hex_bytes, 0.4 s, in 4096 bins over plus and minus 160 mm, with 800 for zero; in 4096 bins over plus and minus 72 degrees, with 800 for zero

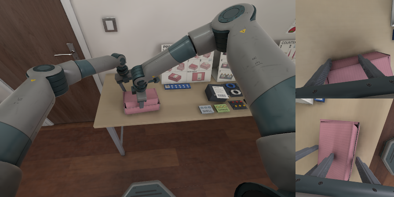R -44 558 480, -4 96 28, 16 29 -94, 74. L -109 603 611, 23 97 4, 96 -23 17, 90. Base. Head -5 48. Camera 658, 0 75 67, 100 0 0

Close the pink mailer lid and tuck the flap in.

7F48D68DA7A28028006C788281471D8008008004C4800800800800800
